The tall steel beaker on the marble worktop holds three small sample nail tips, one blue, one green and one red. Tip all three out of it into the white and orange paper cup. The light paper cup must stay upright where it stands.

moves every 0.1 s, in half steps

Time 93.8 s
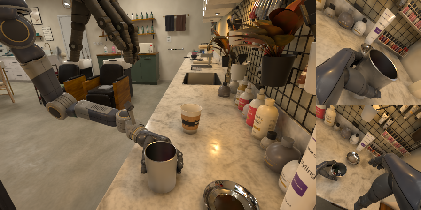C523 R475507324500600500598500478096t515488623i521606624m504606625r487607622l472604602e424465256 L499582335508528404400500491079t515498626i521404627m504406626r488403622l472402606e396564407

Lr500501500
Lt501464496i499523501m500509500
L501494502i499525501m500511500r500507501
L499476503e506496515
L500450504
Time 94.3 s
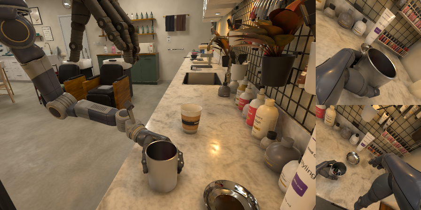C523 R476507324500600500598500478096t515488623i521606624m504606625r487607622l472604602e424465256 L500580335508528404400500491075t514494626i520404626m504404626r487405622l472405607e396563409

L503424514r500504500
L507410524
L514408541503496498500
L520414555505492497500i500523501r500501500e522478543
L525426569510488497500
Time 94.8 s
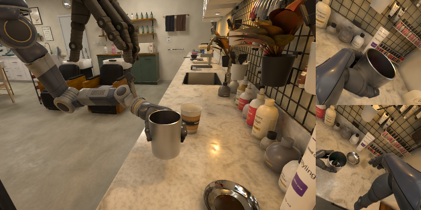C523 R475507324500600500598500478096t515488623i521606624m504606625r487607622l472604602e424465256 L503558344512530405401501488074t514494626i520405626m504405626r487406622l472405607e400560418

L527436577515486494500
L530444582518484492500
L529452585522484490500
L531460588524482489500e516476537
L531466588525482488500e513476536
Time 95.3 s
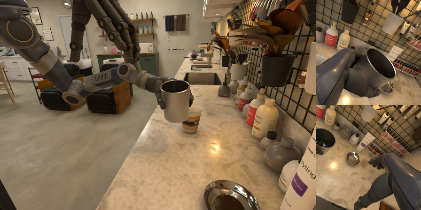C523 R476507325500600500598500478096t515488623i521606624m504606625r487607622l472604602e424465256 L512546365527544414404510475074t514494626i520405626m504404626r487405622l472405607e403554427

L530472591527482487500t504465497i500522501r500503500e509480529
L530476591528480484500e506482522
L531482588527480483500e504486519
L530488586527482483500r500500501e502488515
L531494584527482483500e502490512
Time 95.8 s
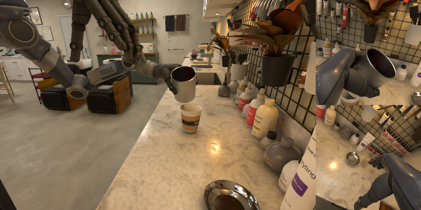C523 R476507325500600500598500478096t515488623i521606624m504606625r487607622l472604602e424465256 L522541391547558434412531464074t514494626i521405626m504405626r487406622l472405607e404550433

L530498582528484480500r500502500
L527504577528486480500r500505500
L527508572528486480500
L526514566529488482500r500502500
L522518559530490481500r501500500
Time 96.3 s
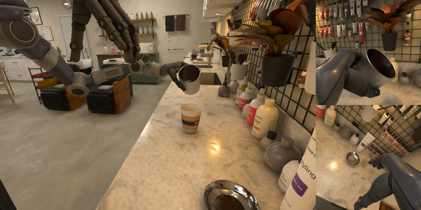C523 R476507325500600500598500478096t515488623i521606624m504606625r487607622l472604602e424465256 L533544415567562460426557465074t515494626i521405626m504405626r487406622l472405607e404548436

L519524549531492482500
L517530539533494486500r500502500
L512532521534498488500
L506532506533500489500
L500528496527500491500r500501500
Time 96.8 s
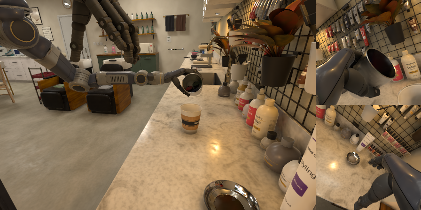C523 R476507325500600500598500478096t515488623i521606624m504606625r487607622l472604602e424465256 L538553425577561482436575483074t515494626i521405626m504405626r487406622l472405607e405544440

L495524487520500495500
L493512488512500498500
hold
L497494499
hold
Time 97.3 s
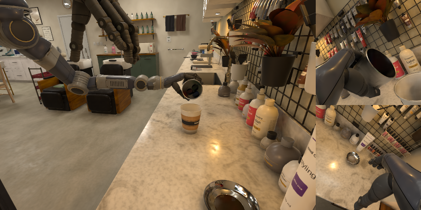C523 R476507325500600500598500478096t515488623i521606624m504606625r487607622l472604602e424465256 L538557424578561488438578491074t516494626i521405626m504405626r487406622l472405607e404547437

L496496497502500499500
L496496493511498496500
L493496488519496494500
L491498484524496493500
L492500486527496494500
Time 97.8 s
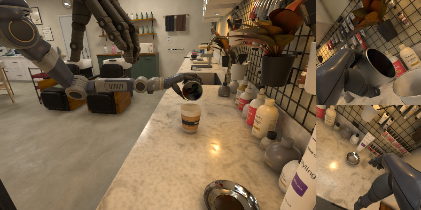C523 R476507325500600500598500478096t515488623i521606624m504606625r487607622l472604602e424465256 L537557422580559497441580499074t516494626i521405626m504405626r487406622l472405607e403552431

L493500488524498493500t501465496m500509500
L494498490519500494500
L496496493516500496500
L496494493514500497500
L495492491513500495500
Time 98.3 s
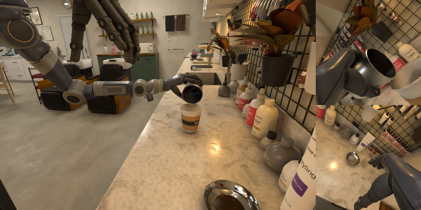C523 R476507325500600500598500478096t515488623i521606624m504606625r487607622l472604602e424465256 L537557421583555509444582513074t516494626i521405626m504405626r487406622l472405607e403555427

L495492491513500495500
L493494492514500497500t500465496
L494494494514500497500
L494492494511500496500
L496494493511500496500
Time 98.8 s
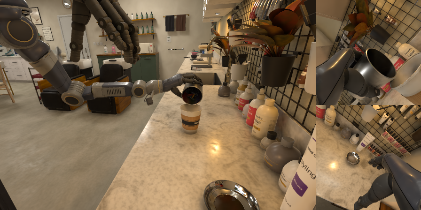C523 R476507325500600500598500478096t515488623i521606624m504606625r487607622l472604602e424465256 L537556419585551515447582523074t516494626i521405626m504405626r487406622l472405607e402556425

L495494491514500497500
L493494492514500497500
L493494492511500496500
L495494491511500496500
L495494491512500498500
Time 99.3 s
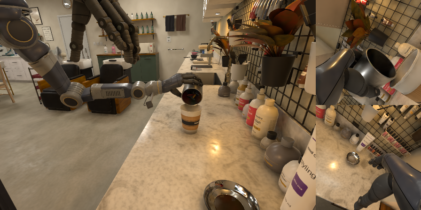C523 R476507325500600500598500478096t515488623i521606624m504606625r487607622l472604602e424465256 L536555418586546521450580533074t516494626i521405626m504405626r487406622l472405607e402557423

L496494493512500498500
L494496494510500497500t499466496r501501500
L494496494510500497500
L494496494510500497500
L496494493508500498500
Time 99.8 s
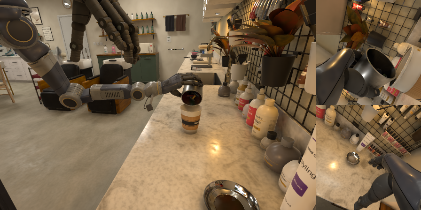C523 R476507325500600500598500478096t515488623i521606624m504606625r487607622l472604602e424465256 L536555417587542525451578540074t515494626i521405626m504405626r488406622l472405607e401558422

L496494493508500498500
L494494494510500497500
L494496494510500497500
L494498494508500498500
L494496494510500497500t501466497
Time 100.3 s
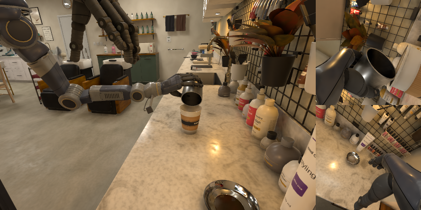C523 R476507325500600500598500478096t515488623i521606624m504606625r487607622l472604602e424465256 L535555415588537529453575547074t514494626i521405626m504405626r488405622l472405607e401558421

L496494493511500496500
L495494491511500496500
L494496490512500498500
L494494490514502497500
L494494490514502497500t502466497i499521501r500502501
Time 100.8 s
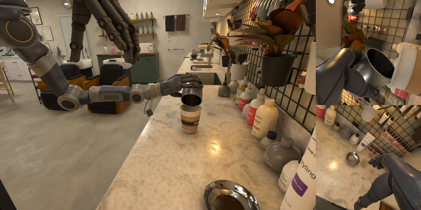C523 R476507325500600500598500478096t515488623i521606624m504606625r487607622l472604602e424465256 L535554414589532532455571554074t514494626i521405626m504405626r488405622l472405607e400559420

L495494496510500497500
L496496497
Lm499509501r500505500
hold
hold
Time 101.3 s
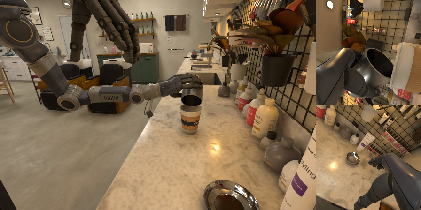C523 R476507325500600500598500478096t515488623i521606624m504606625r487607622l472604602e424465256 L535554413590528534456568558074t516494626i521405626m504405626r488407622l472405607e400559420

L497494502494500501500t501465497i500521501r500499500
L499492507486500503500
L500492512478500506500
L501492513474500508500r500505500
L501492513470500508500
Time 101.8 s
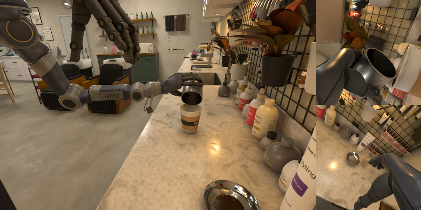C523 R476507325500600500598500478096t515488623i521606624m504606625r487607622l472604602e424465256 L536553415588537529453575548074t516494626i521405626m504405627r488406622l472405607e401558421

L500492516465500508500t500465497r500503500
L501494518466500510500m500509500r500498500
L502496515466500510500
L501500513464500509500r500501500
L499502514464500509500t500466497i500520501r500505500
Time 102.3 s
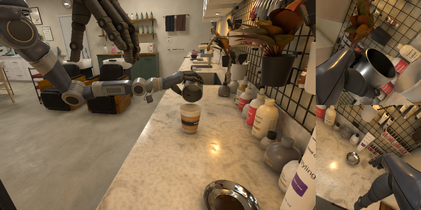C523 R476507325500600500598500478096t515488623i521606624m504606625r487607622l472604602e424465256 L537554419584552513446582521074t515495626i521405626m504405627r488405622l472405607e402555426

L499502514465498511500
L501504513465498511500t501465497r499500500
L500506509466500510500r500497500
L500502512465500508500
L498482513464500509500i499520501r500503500
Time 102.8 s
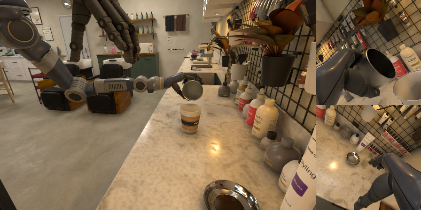C523 R476507325500600500598500478096t515488623i521606624m504606625r487607622l472604602e424465256 L537556422579561496439579495074t515494626i521405626m504405627r487405622l472405607e404552430

L495458512465500511500r500505500
L489450497466500510500
L482454480466502510500r500499500
L477460463467504514500r500497500
L473464451468506516500
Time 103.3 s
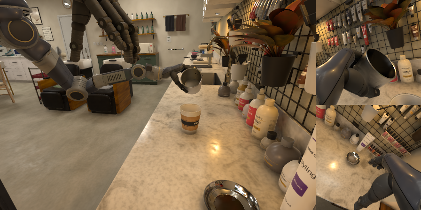C523 R476507325500600500598500478096t515488623i521606624m504606625r487607622l472604602e424465256 L535546419572564472430565469074t514494626i521405626m504405627r487405622l472405607e404552430

L470470439469508518500m500509500r500503500
L468476431471510518500t502466497r501506500
L466482423472514520500e507500496
L464488419472516520500i500521501r500499500e506498499
L464494415474518519500r500497500e506502494
